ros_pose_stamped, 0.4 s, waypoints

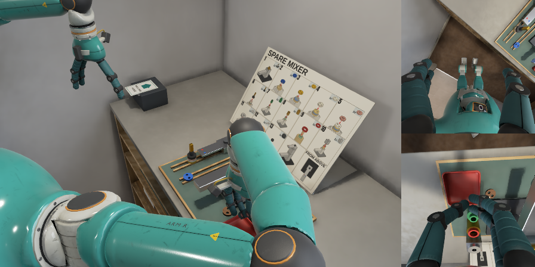R 356 -405 93, 0 0 -100, 54 84 0, 0, tips 0 -7 146, 12 9 147, -12 8 147. L 436 49 281, 0 0 -100, 0 -100 0, 126, tips 0 75 145, 12 -74 147, -12 -74 147. Base. Camera -107 -548 714, 69 37 -62, 45 -89 -3
right_pose: {position: {x: 0.3555, y: -0.4048, z: 0.0927}, orientation: {x: 0.284, y: 0.959, z: 0.000, w: 0.003}}
right_gripper: {position: 0.0000}
right_thumb: {thumb_x: 0.0000, thumb_y: -0.0068, thumb_z: 0.1457}
right_index: {index_x: 0.0115, index_y: 0.0090, index_z: 0.1466}
right_middle: {middle_x: -0.0115, middle_y: 0.0080, middle_z: 0.1467}
left_pose: {position: {x: 0.4363, y: 0.0489, z: 0.2814}, orientation: {x: 1.000, y: 0.000, z: 0.000, w: 0.000}}
left_gripper: {position: 0.1261}
left_thumb: {thumb_x: 0.0000, thumb_y: 0.0751, thumb_z: 0.1454}
left_index: {index_x: 0.0115, index_y: -0.0740, index_z: 0.1466}
left_middle: {middle_x: -0.0115, middle_y: -0.0740, middle_z: 0.1466}
base: {forward: 0.0000, left: 0.0000, turn_left: 0.000}

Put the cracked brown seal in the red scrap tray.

right_pose: {position: {x: 0.3660, y: -0.3884, z: 0.0859}, orientation: {x: 0.020, y: 1.000, z: 0.001, w: 0.003}}
right_thumb: {thumb_x: 0.0000, thumb_y: 0.0043, thumb_z: 0.1412}
right_index: {index_x: 0.0115, index_y: 0.0000, index_z: 0.1436}
right_middle: {middle_x: -0.0115, middle_y: -0.0008, middle_z: 0.1438}
left_pose: {position: {x: 0.4362, y: 0.0488, z: 0.2815}, orientation: {x: 1.000, y: 0.000, z: 0.000, w: 0.001}}
base: {forward: -0.0001, left: 0.0000, turn_left: 0.000}
